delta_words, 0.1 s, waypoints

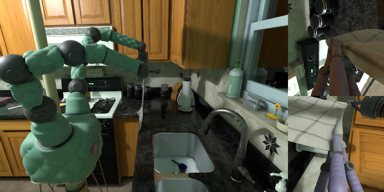R -4 172 1058, 4 24 97, -55 -80 23, 4. L 3 173 1389, 10 74 67, 55 52 -65, 4. Camera 842, -1 30 95, 100 2 0

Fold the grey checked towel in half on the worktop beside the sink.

R right 56 down 21 near 1 cw 1 tipright 1 close 4 L right 55 down 21 near 1 tipright 5 close 4
